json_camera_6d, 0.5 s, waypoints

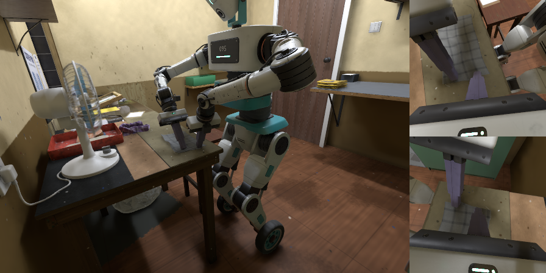R -96 44 865, 35 93 -14, -84 24 -48, 0. L -25 36 878, -14 65 74, 91 -20 35, 0. Base. Camera 1134, -6 -92 -38
{"right": {"position": [-0.096, 0.044, 0.865], "rotation": [0.410, -0.284, -0.867, -0.843, 0.245, -0.479], "gripper": 0.000}, "left": {"position": [-0.025, 0.036, 0.878], "rotation": [-0.380, -0.731, 0.568, 0.914, -0.202, 0.352], "gripper": 0.000}, "base": [0.000, 0.000, 0.000]}

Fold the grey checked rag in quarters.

{"right": {"position": [-0.105, 0.049, 0.862], "rotation": [0.409, -0.283, -0.867, -0.843, 0.246, -0.478], "gripper": 0.003}, "left": {"position": [-0.024, 0.040, 0.879], "rotation": [-0.382, -0.727, 0.571, 0.914, -0.204, 0.352], "gripper": 0.003}, "base": [0.000, 0.000, 0.000]}
